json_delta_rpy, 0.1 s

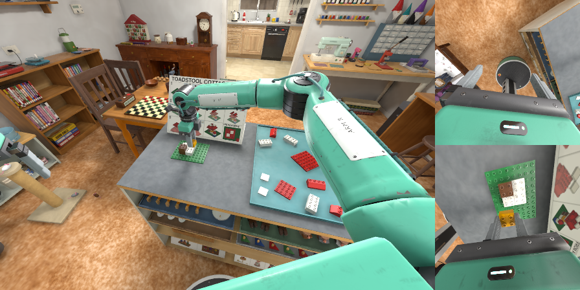R 669 -20 92, -1 0 -100, 90 -44 -1, 31. L 416 380 264, -1 0 -100, 39 -92 0, 110. Base. Camera 136 -15 560, 71 -16 -68, -22 -98 0

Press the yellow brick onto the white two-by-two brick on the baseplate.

{"right": {"position": {"x": 2.2, "y": 2.8, "z": -9.5}, "grip": 0.00}}
